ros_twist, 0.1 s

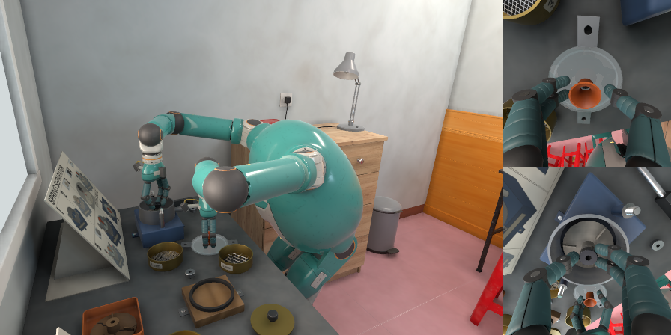R 500 -18 887, 0 1 -100, -66 -75 0, 22, tips 0 -21 146, 12 19 147, -12 19 147. L 347 116 807, -1 0 -100, -19 -98 0, 50, tips 0 34 145, 12 -33 146, -12 -33 147. Base. Camera 500 985 1348, -30 -90 -33, -95 31 2

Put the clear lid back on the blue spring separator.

right_twist: {linear: {x: 0.003, y: -0.004, z: -0.001}, angular: {x: -0.02, y: 0.04, z: -1.85}}
right_gripper: {position: 0.007}
right_thumb: {thumb_x: 0.000, thumb_y: 0.072, thumb_z: -0.032}
right_index: {index_x: 0.000, index_y: -0.067, index_z: -0.020}
right_middle: {middle_x: 0.000, middle_y: -0.067, middle_z: -0.020}
left_twist: {linear: {x: 0.000, y: 0.000, z: 0.000}, angular: {x: 0.00, y: 0.00, z: 0.00}}
left_gripper: {position: 0.050}
left_thumb: {thumb_x: 0.000, thumb_y: 0.000, thumb_z: 0.000}
left_index: {index_x: 0.000, index_y: 0.000, index_z: 0.000}
left_middle: {middle_x: 0.000, middle_y: 0.000, middle_z: 0.000}
cmd_vel: {linear: {x: 0.000, y: 0.000}, angular: {z: 0.00}}
